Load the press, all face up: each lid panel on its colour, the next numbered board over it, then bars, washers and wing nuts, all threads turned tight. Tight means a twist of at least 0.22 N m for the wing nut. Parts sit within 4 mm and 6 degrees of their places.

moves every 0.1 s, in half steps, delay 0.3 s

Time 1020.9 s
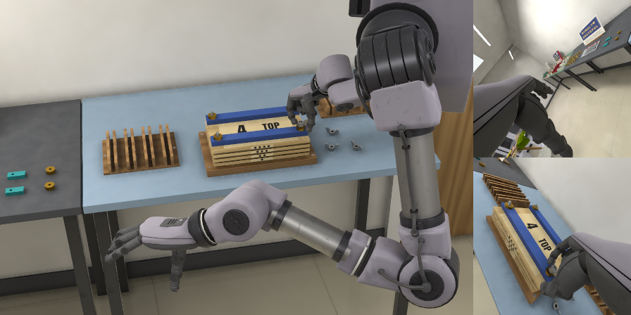C535 R536780679500600500441500581023t515519625i523570625m505543574r489540566l473538559e627708643 L455734497456589485585536462096t515512623i526395624m505394625r484394622l460398603e573721478

R531502494501508499500
R528502483500508500500i500498499
R524502476500508500500i500496500
R511502469500508500500i499494500
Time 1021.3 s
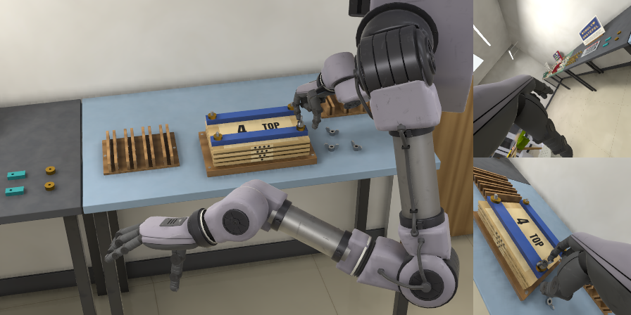C535 R541780682500600500446500584026t515519625i523577626m505543574r489540566l473538559e630704646 L455734497456589485585536462096t515512623i526395624m505394625r484394622l460398603e573721478

R495500465500506500500i499493499
R480498469500506500500i499492499
R470498479500508500500
R466498492499506501500
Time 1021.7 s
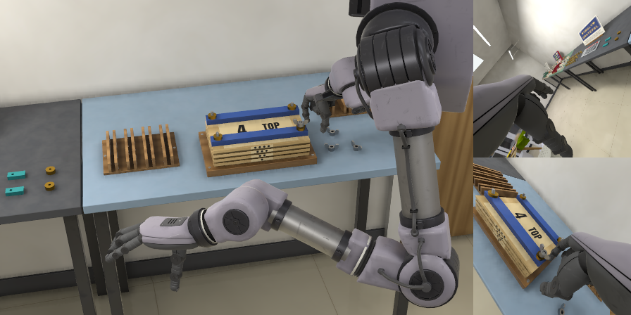C535 R546781679500600500450500587027t515519625i523579626m505543574r489540566l473538559e633704640 L455734497456589485585536462096t515512623i526395624m505394625r484394622l460398603e573721478

R465498499499506501500
R463498509500506500500
R462500516500506500500i500502500
R475500529500508500500i500504500
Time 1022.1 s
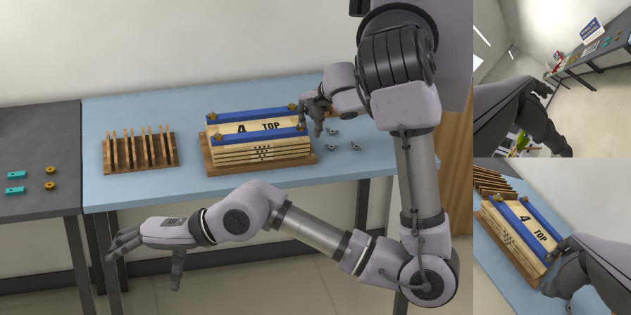C535 R541780673500600500456500590023t515519625i523571625m505543574r489540566l473538559e628710632 L455734497456589485585536462096t515512623i526395624m505394625r484394622l460398603e573721478

R495500540500508500500i500505501
R516500535500506500500i501506501
R530502521501506499500i501506501
R534504505500508500500
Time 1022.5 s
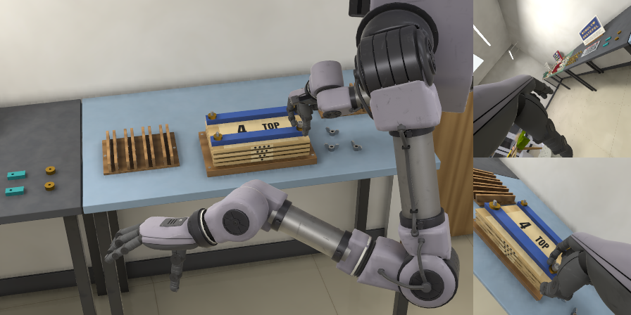C535 R534780675500600500460500592022t515519625i522568625m505543574r489540566l473538559e621715633 L455734497456589485585536462096t515512623i526395624m505394625r484394622l460398603e573721478

R532504495500508500500i500503500
R531502488500508500500
R527502481499508499500
R517502474499508499500i500496500
